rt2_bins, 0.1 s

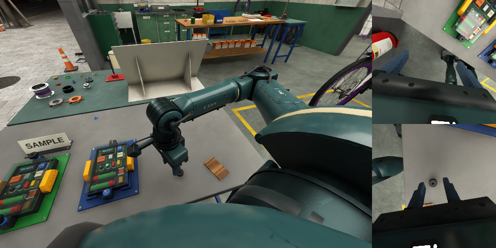R 303 -145 81, 0 1 -100, 100 6 0, 42. L 421 416 237, 0 0 -100, 0 -100 0, 110. Base. Head -37 44. Camera 95 -49 480, 58 -43 -69, -60 -80 0

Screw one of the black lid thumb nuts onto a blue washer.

0 126 122 122 128 128 150 159 128 128 128 128 128 128 0 128 128 128 128 128
